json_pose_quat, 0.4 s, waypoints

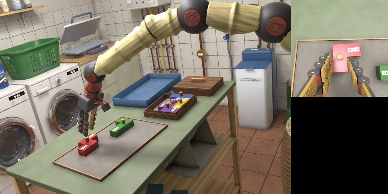R 870 357 110, 45 6 -89, 13 -99 0, 34. Camera -151 946 629, 69 -64 -35, -72 -68 -17
{"arm": {"position": [0.870, 0.357, 0.110], "rotation": [0.017, -0.970, -0.064, -0.232], "gripper": 0.034}}

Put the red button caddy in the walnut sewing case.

{"arm": {"position": [0.890, 0.360, 0.066]}}
